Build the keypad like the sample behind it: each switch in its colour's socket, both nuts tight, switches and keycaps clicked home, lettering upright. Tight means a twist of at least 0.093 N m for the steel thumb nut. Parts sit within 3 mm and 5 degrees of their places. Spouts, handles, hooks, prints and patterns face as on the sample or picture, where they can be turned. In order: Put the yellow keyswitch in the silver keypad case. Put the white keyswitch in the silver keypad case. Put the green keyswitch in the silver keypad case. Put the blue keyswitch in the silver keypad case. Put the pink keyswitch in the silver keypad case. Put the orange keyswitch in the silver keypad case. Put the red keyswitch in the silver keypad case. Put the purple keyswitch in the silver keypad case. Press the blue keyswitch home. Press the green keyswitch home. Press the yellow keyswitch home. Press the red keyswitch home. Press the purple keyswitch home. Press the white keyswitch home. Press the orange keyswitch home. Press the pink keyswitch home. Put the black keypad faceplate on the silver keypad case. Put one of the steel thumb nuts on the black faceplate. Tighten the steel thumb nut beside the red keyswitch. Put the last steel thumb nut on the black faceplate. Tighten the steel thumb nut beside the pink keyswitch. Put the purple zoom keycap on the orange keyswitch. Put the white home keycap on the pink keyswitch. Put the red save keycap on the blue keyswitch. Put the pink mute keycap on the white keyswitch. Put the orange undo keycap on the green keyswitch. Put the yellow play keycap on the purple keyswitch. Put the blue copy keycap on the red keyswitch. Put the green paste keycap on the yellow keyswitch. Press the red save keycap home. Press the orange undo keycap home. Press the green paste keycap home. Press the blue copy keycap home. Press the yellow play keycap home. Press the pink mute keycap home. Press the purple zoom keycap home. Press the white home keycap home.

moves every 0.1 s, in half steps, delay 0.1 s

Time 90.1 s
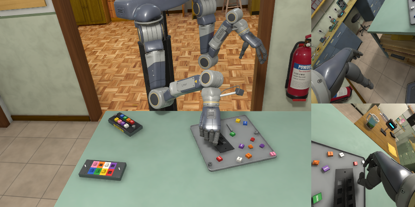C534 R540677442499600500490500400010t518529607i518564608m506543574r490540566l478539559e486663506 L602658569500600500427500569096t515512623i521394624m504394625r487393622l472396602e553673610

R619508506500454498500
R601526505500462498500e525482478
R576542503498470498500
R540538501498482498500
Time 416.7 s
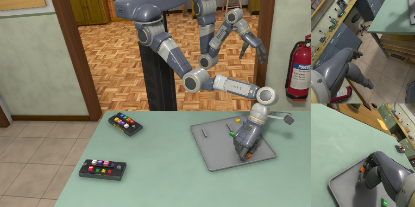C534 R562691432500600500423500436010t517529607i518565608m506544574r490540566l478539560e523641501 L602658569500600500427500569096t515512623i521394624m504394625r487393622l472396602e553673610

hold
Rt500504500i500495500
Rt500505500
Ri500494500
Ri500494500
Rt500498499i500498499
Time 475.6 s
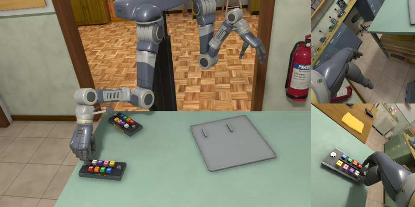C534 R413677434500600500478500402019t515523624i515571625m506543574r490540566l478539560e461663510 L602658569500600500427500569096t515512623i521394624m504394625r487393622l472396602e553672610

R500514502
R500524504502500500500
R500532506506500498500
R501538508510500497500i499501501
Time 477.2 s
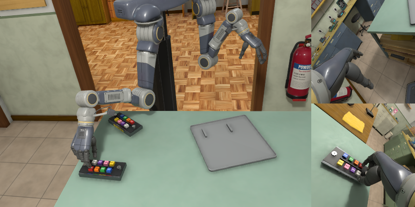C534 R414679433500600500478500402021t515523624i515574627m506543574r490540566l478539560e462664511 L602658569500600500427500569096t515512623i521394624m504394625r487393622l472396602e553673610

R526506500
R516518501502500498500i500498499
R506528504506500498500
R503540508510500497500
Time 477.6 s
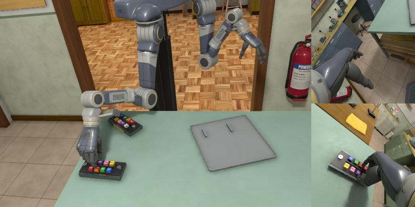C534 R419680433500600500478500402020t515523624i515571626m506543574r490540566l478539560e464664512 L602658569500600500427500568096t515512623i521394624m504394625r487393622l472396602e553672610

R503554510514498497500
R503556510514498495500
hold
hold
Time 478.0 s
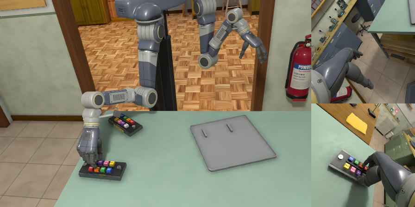C534 R419681433499600500478500402019t515523624i514570624m506543574r490540566l478539560e464664511 L603658570500600500427500569096t515512623i521394624m504394625r487393622l472396602e553672610

R503554512i501501501
R503546512514500495500i501501502
R503534510510500495500
R502512506506498498500i501501502
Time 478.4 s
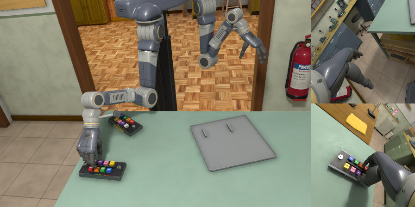C534 R419681433500600500478500402020t515523624i515571625m506543574r490540566l478539560e464664512 L603658570500600500427500569096t515512623i521394624m504394625r487393622l472396602e553673610

R504492502502498500500
R512486497
R522486497
R528494498
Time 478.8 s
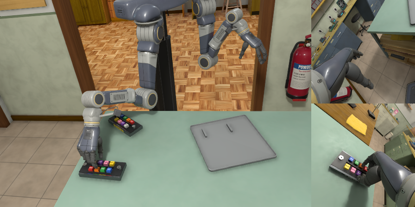C534 R421679432500600500479500402020t515523624i516572626m506543574r490540566l478539560e465665512 L602658569500600500427500568096t515512623i521394624m504394625r487393622l472396602e553673610

R526506498i499499499
R514520501502500498500
R504530504506500498500
R503538508510500497500
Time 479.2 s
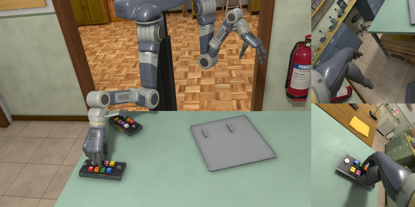C534 R425680431500600500479500402020t515523624i515571625m506543574r490540566l478539560e467665513 L602658569500600500427500568096t515512623i521394624m504394625r487393622l472396602e553672610

R503552510514500497500
R501554512
R501554512
Ri501501502
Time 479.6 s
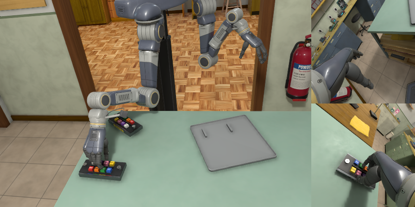C534 R425681431499600500478500402020t515523624i515571624m506543574r490540566l478539560e467665513 L603658570500600500427500569096t515512623i521394624m504394625r487393622l472396602e553672610

R501552512
R501544512514500495500
R501534510510500495500i500502503
R500512506506500498500
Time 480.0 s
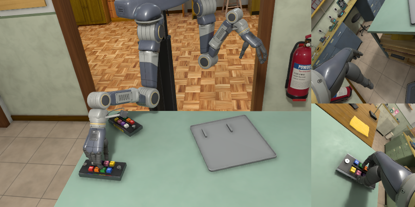C534 R425681431500600499478499402020t515523624i515571625m506543574r490540566l478539560e467665513 L602658570500600500427500569096t515512623i521394624m504394625r487393622l472396602e553673610

R502492502502500500500e492500501
R510486497
R520486497
R528496498i500499499
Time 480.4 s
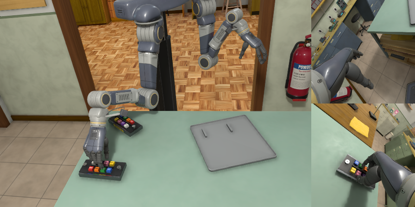C534 R427679431500600500478500402020t515523624i515572627m506543574r490540566l478539560e466666513 L602658569500600500427500568096t515512623i521394624m504394625r487393622l472396602e553673609

R528508498
R516518501502500498500i500499499
R504528504506500498500
R501540508510498497500
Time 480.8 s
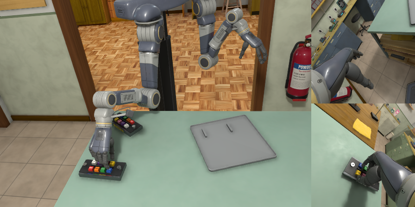C534 R431680430500600500478500402019t515523624i515570625m506543575r490540566l478539560e468666514 L602658569500600500427500568096t515512623i521394624m504394625r487393622l472396602e553673610

R503552510514498497500
R503554512i500501500
hold
R501554510
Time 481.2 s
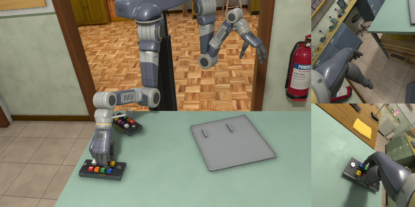C534 R431681430500600500478500402020t515523624i515571624m506543574r490540566l478539560e468666514 L603658570500600500427500569096t515512623i521394624m504394625r487393622l472396602e553673610

R501552510i501500502
R501544510514500495500
R501534510510500497500
R500512506506500498500i500501502
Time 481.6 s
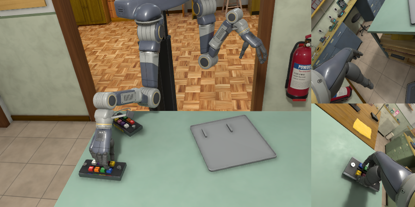C534 R431681430500600500478500402020t515523624i515571624m506543574r490540566l478539560e468666514 L603658570500600500427500569096t515512623i521394624m504394625r487393622l472396602e553673610

R500490504502500498500
R500486500i500500501
R500486500i500499500
R500490504
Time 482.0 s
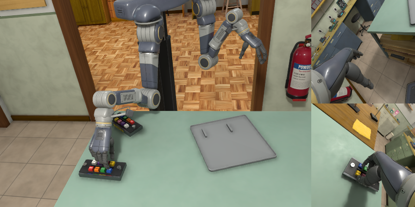C534 R431679430500600500478500402020t515523624i515572626m506543574r490540566l478539560e468666513 L602658569500600500427500569096t515512623i521394624m504394625r487393622l472396602e553673609

Ri500499499
hold
hold
R503498518
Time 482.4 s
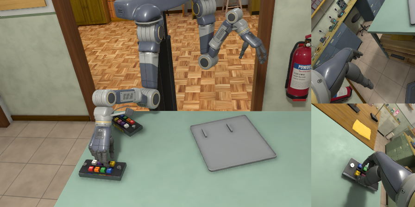C534 R432678430500600500478500402020t515523624i515571625m506543574r490540566l478539560e468666513 L602658569500600500427500568096t515512623i521394624m504394625r487393622l472396602e553673610

R506500534
R507504540
R509510538
R506520524502500500500
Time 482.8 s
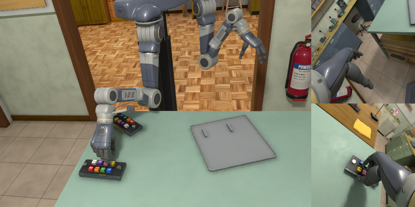C534 R433679437500600500478500402020t515523624i515571625m506543574r490540566l478539560e470669519 L602658569500600500427500569096t515512623i521394624m504394625r487393622l472396602e553673610

R503528510506498500500
R501538508510498497500
R501550510514500497500
R501552510
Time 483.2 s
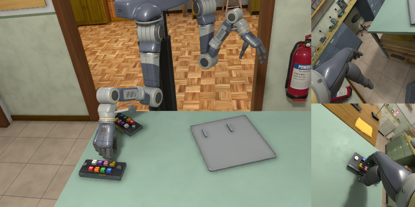C534 R433681438500600500479500402020t515523624i515571624m506543574r490540566l478539560e470669520 L603658570500600500427500569096t515512623i521394624m504394625r487393622l472396602e553672610

Ri500500502
hold
R501550510
R501544510514500495500
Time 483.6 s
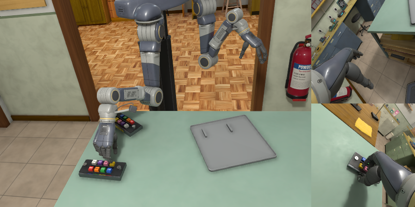C534 R433681438499600499478499402019t515523624i515570624m506543574r490540566l478539560e470669520 L603658570500600500427500569096t515512623i521394624m504394625r487393622l472396602e553673610

R501534510512500497500i500502502
R500512506508500497500
R496492502502500498500
R486486503
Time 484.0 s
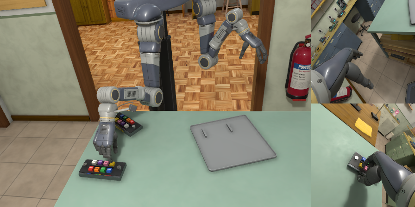C534 R433680438500600499478499402020t515523624i515572626m506543574r490540566l478539560e470669520 L602658569500600500427500569096t515512623i521394624m504394625r487393622l472396602e553673610

R476486506i500499500
R473496510i500499499
R475508510
R484520507502500500500
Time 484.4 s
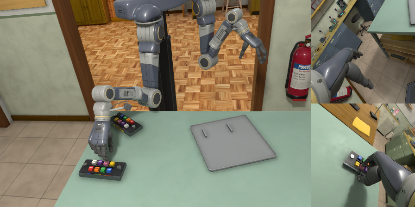C534 R428680439501600500478500402020t515523624i515571626m506543574r490540566l478539560e469668518 L602658569500600500427500569096t515512623i521394624m504394625r487393622l472396602e553673610

R494528506506500500500
R501538508510500499500
R501550510514500497500
R501552512i499501501
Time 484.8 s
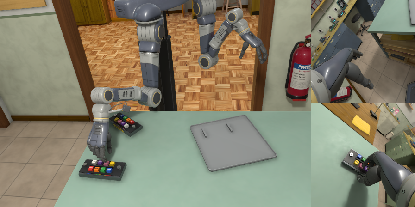C534 R427681439500600501478500402019t515523624i515570624m506543574r490540566l478539560e469668518 L603658570500600500427500568096t515512623i521394624m504394625r487393622l472396602e553672610

hold
R499552510
R499550510i500501502
R499544512514500497500
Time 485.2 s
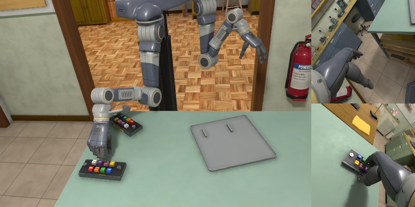C534 R427681439500600500479500402019t515523624i515569624m506543574r490540566l478539560e469668518 L603658570500600500427500568096t515512623i521394624m504394625r487393622l472396602e553673610

R499532510510500497500i500503503
R498512506506500498500
R496492504502500500500i499503502
R486486505
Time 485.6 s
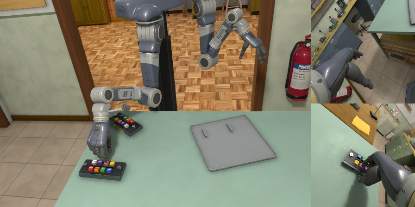C534 R427680440500600499479499402020t515523624i515572627m506543574r490540566l478539560e469668519 L602658569500600500427500569096t515512623i521394624m504394625r487393622l472396602e553673610

R476488506i499500499
R473498510i500499499
R475506510i500498499
R486518507502500500500
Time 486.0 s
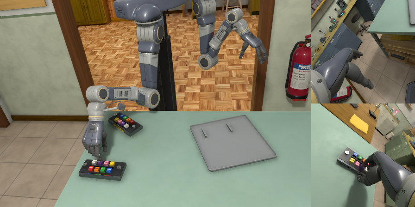C534 R421680441500600500479500402020t515523624i515572626m506543575r490540566l478539560e467667517 L602658569500600500427500569096t515512623i521394624m504394625r487393622l472396602e553673610

R496526506506502498500
R501540508510502497500
R501552510512500497500
R501554512514500495500i500501500
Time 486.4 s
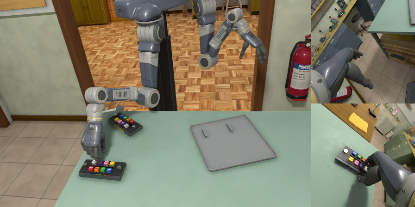C534 R421681440499600500478500402019t515523624i515570625m506543575r490540566l478539560e467667517 L603658570500600500427500568096t515512623i521394624m504394625r487393622l472396602e553672610

R501554512514500495500
hold
R501550512i500501502
R503544512514500495500i500501502
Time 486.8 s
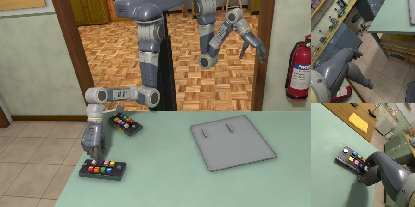C534 R421681440499600500478499402019t515523624i515570624m506543575r490540566l478539560e467667517 L603658570500600500427500569096t515512623i521394624m504394625r487393622l472396602e553673610

R501532510512500497500
R501512508506500498500i500501502
R500490504502500498500
R500486502
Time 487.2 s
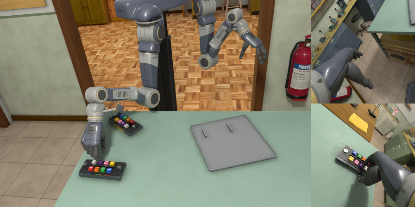C534 R421680441500600500478500402020t515523624i515572626m506543574r490540566l478539560e467668517 L602658569500600500427500569096t515512623i521394624m504394625r487393622l472396602e553673610

R500486500500500500500i500499500
hold
R500494504
hold
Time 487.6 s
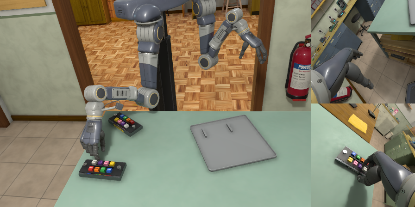C534 R421678441500600500478500402020t515523624i515572626m506543574r490540566l478539560e466667516 L602658569500600500427500569096t515512623i521394624m504394625r487393622l472396602e553673610

hold
R488500503
R476500504
R470504504
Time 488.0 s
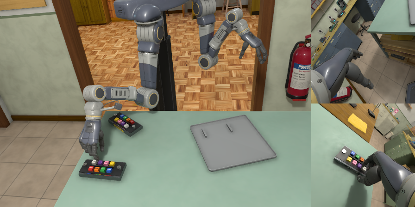C534 R417679441500600500479500402020t515523624i515572626m506543574r490540566l478539560e465666515 L602658569500600500427500569096t515512623i521394624m504394625r487393622l472396602e553673610

R472508504
R484508503
R496504502
R502502502
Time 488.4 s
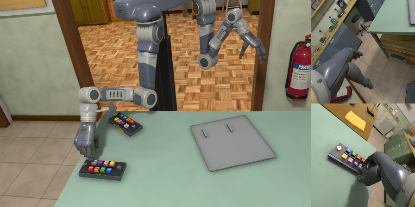C534 R415680441500600500478500402020t515523624i515572626m506543574r490540566l478539560e464666515 L602658569500600500427500569096t515512623i521394624m504394625r487393622l472396602e553673610

Ri500499499
hold
R502500502
R502496504
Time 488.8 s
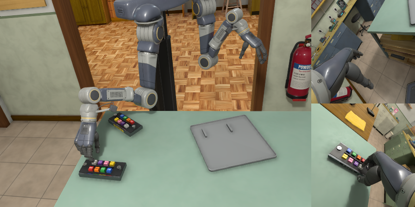C534 R415680441500600500478500402020t515523624i515571625m506543574r490540566l478539560e464666515 L602658569500600500427500569096t515512623i521394624m504394625r487393622l472396602e553673610

R500494506
R499494508
R497498508
R499506508502500500500
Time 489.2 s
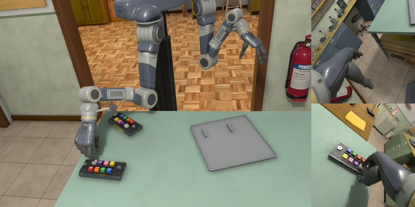C534 R415680442500600500478500402020t515523624i515571625m506543574r490540566l478539560e464666515 L602658569500600500427500569096t515512623i521394624m504394625r487393622l472396602e553673610

R500516506504500500500
R500532506508500499500
R503548510512500497500i500501501
R503552512
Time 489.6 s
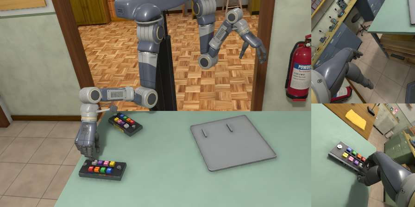C534 R415681442499600501478501402019t515523624i515570624m506543574r490540566l478539560e464666515 L603658570500600500427500568096t515512623i521394624m504394625r487393622l472396602e553672610

hold
R501554510514500495500
Ri500502502
R503550510
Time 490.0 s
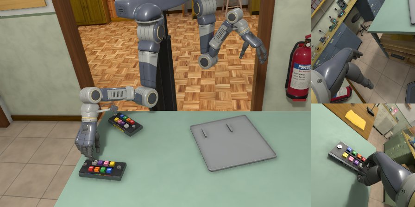C534 R415681442499600500478500402019t515523624i515569624m506543574r490540566l478539560e464666515 L603659570500600500427500568096t515512623i521394624m504394625r487393622l472396602e553673610

R503544510512500495500i499503503
R501520508508498495500e497502508
R500496504504498498500i500503503e492500503
R498478502502500500500i500503501
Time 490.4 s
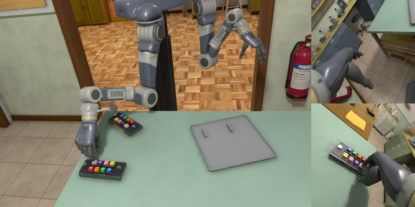C534 R415680442500600500479500402020t515523624i515572627m506543574r490540566l478539560e464667516 L602658569500600500427500569096t515512623i521394624m504394625r487393622l472396602e553673610

R498462500i500502500
R500466502500500500500i500499499
R500480504
R500490504i500498499
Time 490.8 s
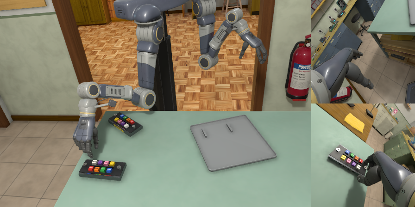C534 R415674442500600500479500402020t515523624i515572626m506543575r490540566l478539560e462665514 L602658569500600500427500569096t515512623i521394624m504394625r487393622l472396602e553673609

hold
hold
hold
hold
R503494510t500492500i500508500
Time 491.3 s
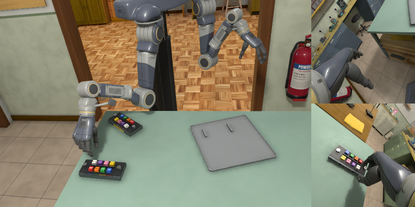C534 R415674442500600500479500402020t515523624i515571626m506543575r490540566l478539560e462665513 L602658569500600500427500569096t515512623i521394624m504394625r487393622l472396602e553673610

R507492522t500484500i500517500
R515488543t500484500
R522484561
R527488572
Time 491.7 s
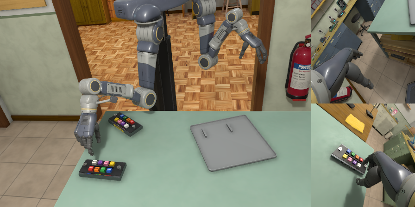C534 R417672449499600500478500402042t515508624i515586626m506543575r490540566l478539560e464667518 L602658569500600500427500569096t515512623i521394624m504394625r487393622l472396602e553673610

R527494576
R527498576
R527500576
R525500574
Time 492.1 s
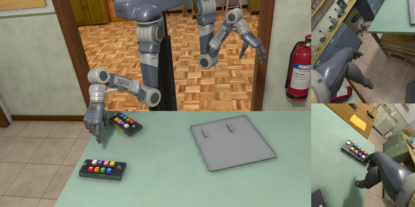C534 R423671465499600499478499402045t515505624i515587626m506543575r490540566l478539560e470671528 L602658569500600500427500568096t515512623i521394624m504394625r487393622l472396602e553673610

R523500567
R517500547
R510500525
R503500512
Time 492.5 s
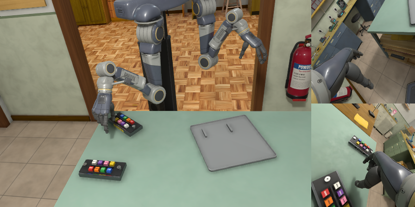C534 R428671477499600499478499402045t515505624i515587626m506543575r490540566l478539560e475673535 L602658569500600500427500569096t515512623i521394624m504394625r487393622l472396602e553673610

hold
hold
hold
hold
